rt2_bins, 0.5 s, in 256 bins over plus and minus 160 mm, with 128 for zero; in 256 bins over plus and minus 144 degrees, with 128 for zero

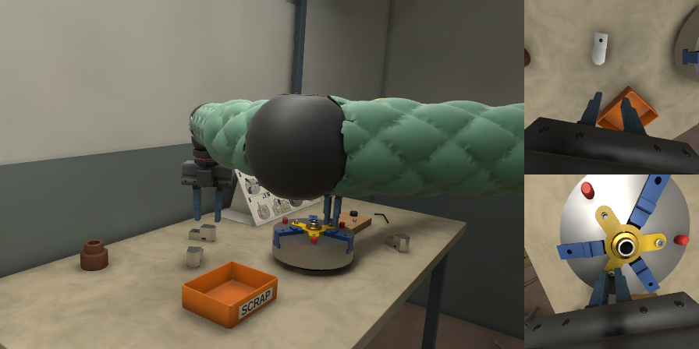R 691 48 105, 0 0 -100, 99 13 0, 12. L 850 351 150, 0 0 -100, -87 -50 0, 35. Base. Camera 208 1048 451, 57 -80 -21, -81 -59 5

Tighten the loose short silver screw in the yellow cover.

0 128 128 128 128 128 127 193 128 128 128 128 128 128 175 128 128 128
